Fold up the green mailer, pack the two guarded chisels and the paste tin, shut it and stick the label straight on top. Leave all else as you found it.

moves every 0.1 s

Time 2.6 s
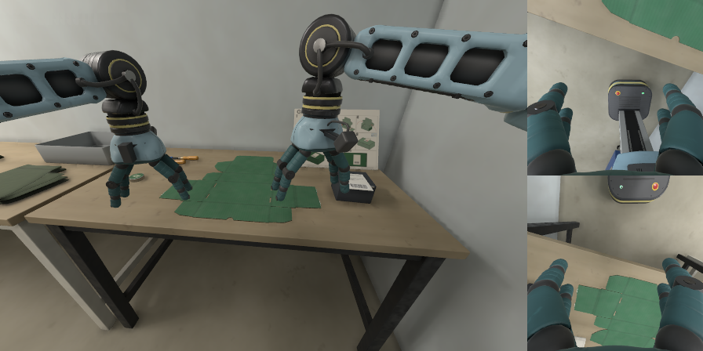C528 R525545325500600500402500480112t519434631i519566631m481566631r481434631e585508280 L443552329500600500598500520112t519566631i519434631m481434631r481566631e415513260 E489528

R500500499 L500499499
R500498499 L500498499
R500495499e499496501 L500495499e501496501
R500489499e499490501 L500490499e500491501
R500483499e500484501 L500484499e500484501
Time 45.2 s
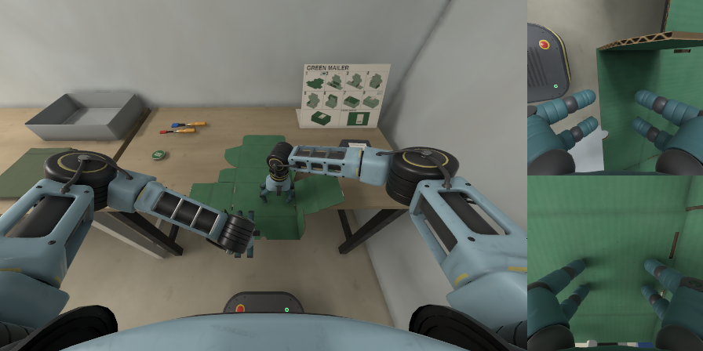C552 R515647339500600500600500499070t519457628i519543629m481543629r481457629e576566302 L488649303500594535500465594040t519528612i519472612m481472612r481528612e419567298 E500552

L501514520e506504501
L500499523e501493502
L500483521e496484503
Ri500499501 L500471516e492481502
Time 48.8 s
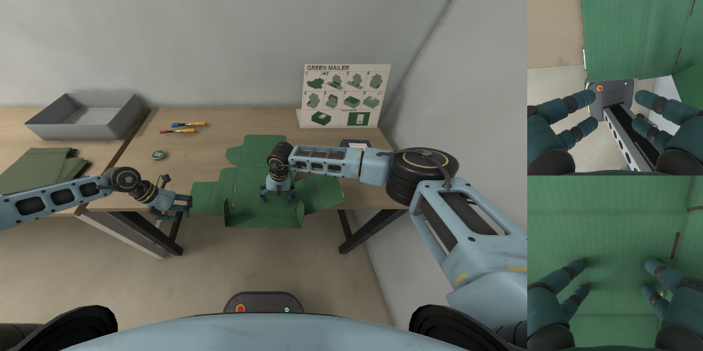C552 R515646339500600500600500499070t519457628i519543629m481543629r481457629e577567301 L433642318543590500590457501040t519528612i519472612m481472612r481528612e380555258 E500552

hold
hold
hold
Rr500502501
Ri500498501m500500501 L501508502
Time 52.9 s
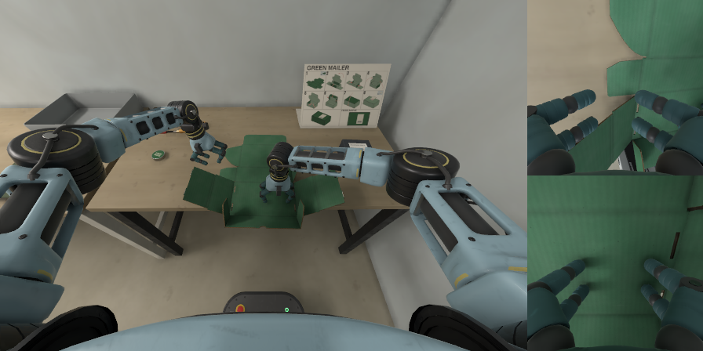C552 R515647339500600500600500499070t519457628i519543629m481543629r481457629e577566301 L454632369522598499598478499039t519528612i519472612m481472612r481528612e420556299 E500552

L513555498501500503500
L507540498
Rm500501501 L503524499
L501511499
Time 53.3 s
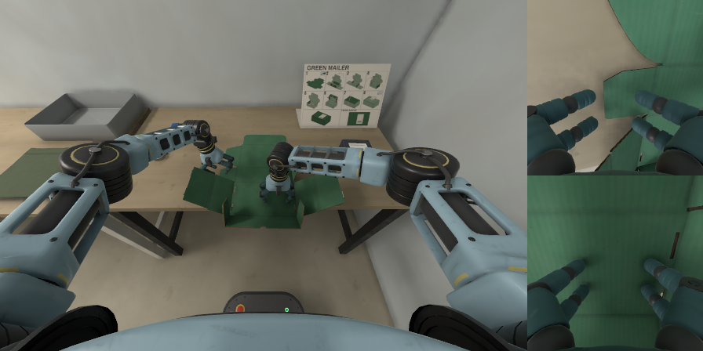C552 R515647339500600500600500499070t519457628i519543629m481543629r481457629e577566301 L457646368520598499598480498039t519528612i519472612m481472612r481528612e427564300 E500552

hold
hold
Ri500499500
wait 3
L500499499
hold
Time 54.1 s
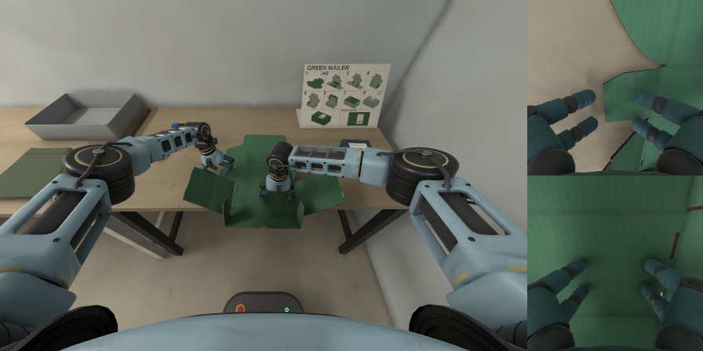C552 R515647339500600500600500499070t519457628i519543629m481543629r481457629e577566301 L457647369519598500598481498039t519528612i519472612m481472612r481528612e427565300 E500552

Rm500502500
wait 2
L501503499
L501507499
L501510499
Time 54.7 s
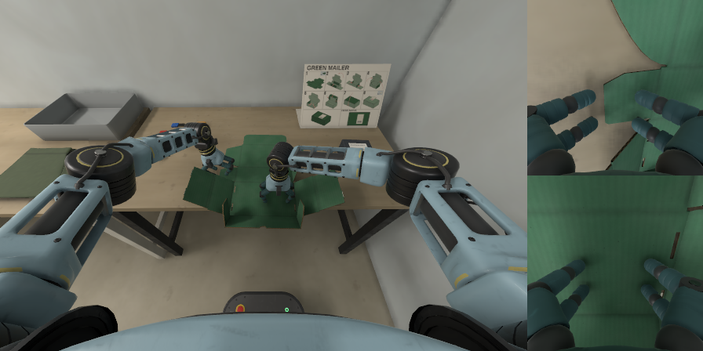C552 R515647339500600500600500499070t519457628i519543629m481543629r481457629e577566301 L457648368519598499598481498039t519528612i519472612m481472612r481528612e428565300 E500552

Ri500499500 L501510499
Ri500499500
Ri500500501 L502503499
Ri500500501 L505502499
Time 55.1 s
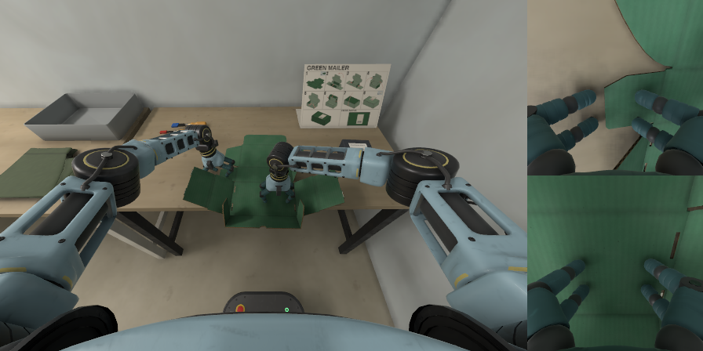C552 R515647339500600500600500499070t519457628i519543629m481543629r481457629e577567301 L458650369519598500598481498039t519528612i519472612m481473612r481528612e429567300 E500552

Ri500500501 L509502499i500499501m500499501
Ri500499500 L512501499
Ri500499500 L513500499
L511494499
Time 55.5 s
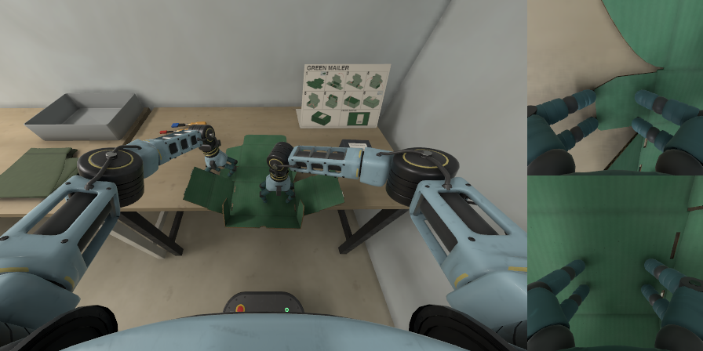C552 R515647339500600500600500499070t519457628i519543629m481543629r481457629e577567301 L461650369519598500598481499039t519528612i519472612m481472612r481528612e431567301 E500552

Rr500499500 L509486498i500499501
L508479498i500499501m500499501
L509476499
L511476498i500501499
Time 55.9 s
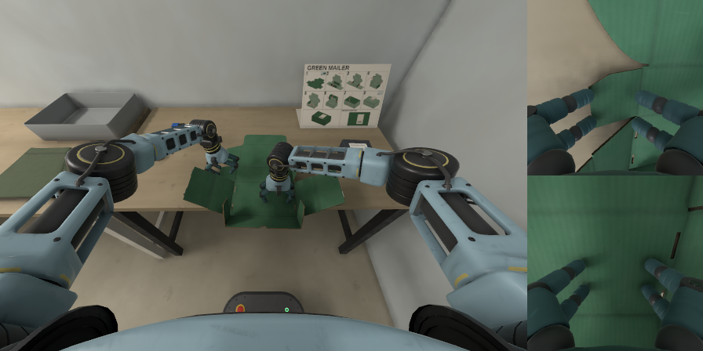C552 R515647339500600500600500499071t519457628i519543629m481543629r481458629e577566301 L463644369519598500598481498042t519528612i519470614m481470614r481528612e429564301 E500552

Ri500499500 L514477499m500501499e501483502
L517479498m500502498e504484503
L520481498i500502498e507489504
Rt500500501r500498501 L524483498i500502498m500502498
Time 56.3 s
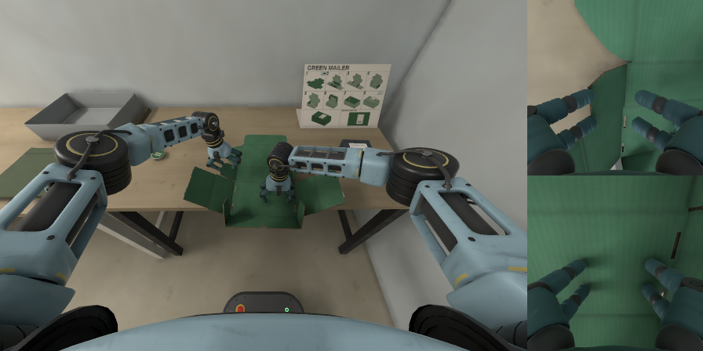C552 R515647339500600500600500499071t519457628i519544629m481544629r481458629e577567301 L466638369519598500598481499041t519528612i519471613m481471613r481528612e429558302 E500552

L526487498i500502498m500502498
Rm500500501 L530493498501500499500
L533499498503500498500
L536506498506500495500
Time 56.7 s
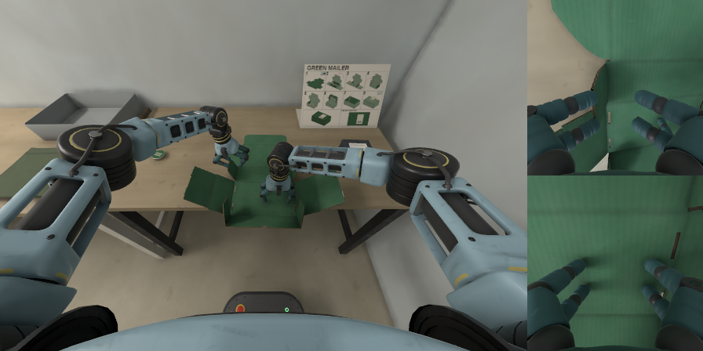C552 R515646339500600500600500499070t519457629i519543629m481543629r481458629e577567302 L474633369519598501598481498037t519528612i519475610m481475609r481528612e432556303 E500552

Rt500501500 L537513498508500494500i500498502
L538523498510500494500i500495504m500495505
L536531498510500496500i500492506m500492508
L532537498508500497500i500489507m500488510
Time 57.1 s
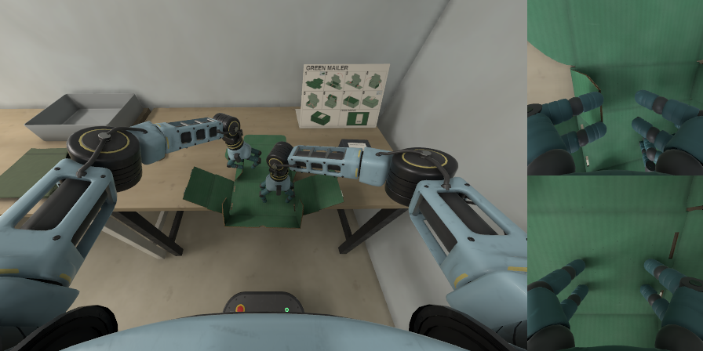C552 R514646339500600500600500499070t519457629i519543629m481541629r481456629e576567302 L486638369522597511597478495034t519528612i519478609m481480607r481528612e433557304 E500552

L524538499i500486508m500483512
L518523500504500498500i500496502m500488507
Rm500502500 L510509499i500500499m500492504
Ri500500501 L497492499500500499500i500502498
